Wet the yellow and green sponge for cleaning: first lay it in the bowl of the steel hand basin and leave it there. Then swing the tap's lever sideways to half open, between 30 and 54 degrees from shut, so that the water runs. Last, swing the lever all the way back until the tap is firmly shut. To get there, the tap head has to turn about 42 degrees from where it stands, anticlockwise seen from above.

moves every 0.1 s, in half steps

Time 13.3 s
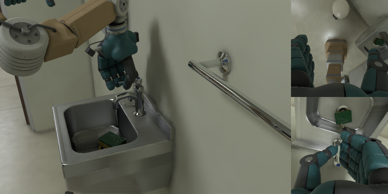C528 R478607483505599512435494576007t500480680i543513683m514513683r486513683l457513683e428552405 L381552564499600500591501458156t500597680i543407683m514407683r486407683l457407683e314507519

R514494478500464498500i500494498
R516494479500464498500
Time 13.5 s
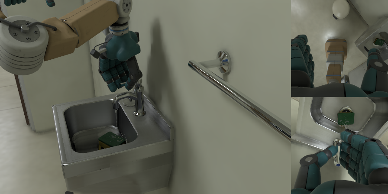C528 R479607481504599513425494566007t500480680i543513684m514513684r486513684l457513684e429550403 L381553564499600500591501458156t500597680i543407683m514407683r486407683l457407683e314507519

R518494481500466500500r500493498
R515494484500470500500
